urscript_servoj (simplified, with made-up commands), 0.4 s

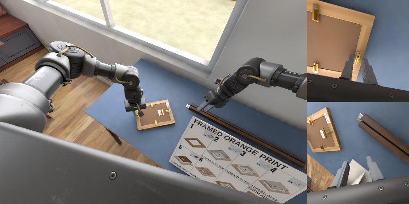R joints 81 26 -107 80 -57 17 -62, 530 -148 129, -18 36 -91, 42 -81 -41, 42. L joints 73 27 -112 94 -62 -17 3, 460 209 37, -1 0 -100, -45 89 1, 20. Torso joints 861. Base. Camera 118 18 744, 53 14 -84, 26 -97 0
right: servoj([1.4158, 0.4545, -1.8638, 1.3935, -0.9957, 0.2952, -1.0749])
right: rq_move(158)
left: servoj([1.2771, 0.4682, -1.9485, 1.6486, -1.0835, -0.2961, 0.0546])
left: rq_move(209)
set_torso([0.861])
set_base([0.000, 0.000, 0.0000])

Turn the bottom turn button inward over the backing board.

left: servoj([1.2677, 0.4726, -1.9485, 1.6413, -1.0675, -0.3001, 0.0409])
left: rq_move(255)
set_base([0.000, 0.000, 0.0001])
